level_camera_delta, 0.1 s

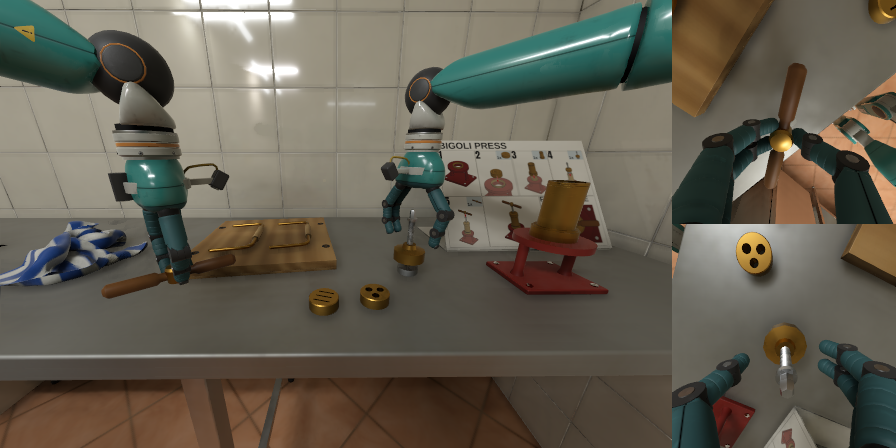R 147 142 406, -1 100 1, -55 -1 84, 76, tips 0 -47 145, 12 46 147, -12 46 147. L -219 152 280, 0 100 1, 69 0 -72, 14, tips 0 16 145, 12 -14 146, -12 -18 146. Base. Head 0 17. Camera 229, 0 30 96, 100 0 0

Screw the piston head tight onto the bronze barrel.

R500530500500500500500t500500500i500500500m500501500 L500500500500500500486t500490496i500506498m500510496 B500500500 E500500
